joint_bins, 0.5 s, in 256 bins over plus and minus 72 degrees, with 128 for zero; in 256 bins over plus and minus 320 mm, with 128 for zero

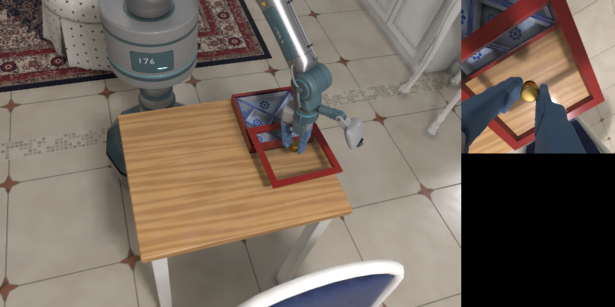R joints -36 55 75 3 43 72, 597 419 95, 8 10 -99, 61 78 13, 26. Torso joints 183. Base. Camera 1236 44 1007, -56 15 -81, 13 99 9

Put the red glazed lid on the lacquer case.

117 107 174 127 102 142 47 128 128 128 128
